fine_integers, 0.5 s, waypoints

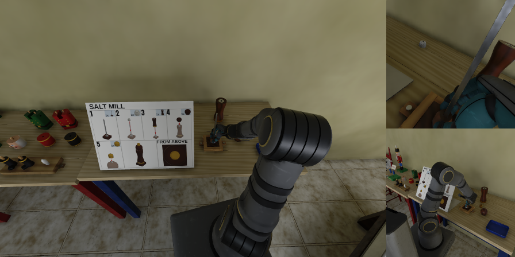R 462 -68 844, 7 40 -91, 99 -16 0, 17, tips 13 22 104, 20 50 106, 5 54 105. Base. Camera 16 140 1446, 65 -16 -74, -23 -97 0
46215,-6798,84426,-21630,-18314,-4581,1735,1284,2189,10438,1970,4992,10551,499,5375,10480,0,0,0

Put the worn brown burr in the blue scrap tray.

46222,-6826,88241,-21632,-18312,-4578,254,1283,3059,10242,1911,4496,10332,555,4890,10307,4,-1,0
